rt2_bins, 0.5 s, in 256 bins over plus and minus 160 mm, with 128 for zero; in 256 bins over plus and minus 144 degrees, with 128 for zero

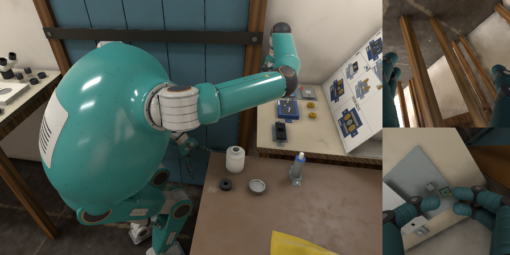R 640 -67 769, 0 1 -100, -21 98 1, 14, tips 0 -16 129, 12 15 130, -12 15 130. L 310 -29 457, 32 -62 -72, 92 2 40, 126, tips 0 75 145, 12 -74 147, -12 -74 147. Base. Camera -152 -727 1353, 39 67 -63, 84 -53 -5

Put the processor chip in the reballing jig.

0 128 129 125 128 128 128 225 128 128 128 128 128 129 128 128 128 128 128 128 128 128 128 0 128 128 128 128 128 128 128 128 128 128 128 128
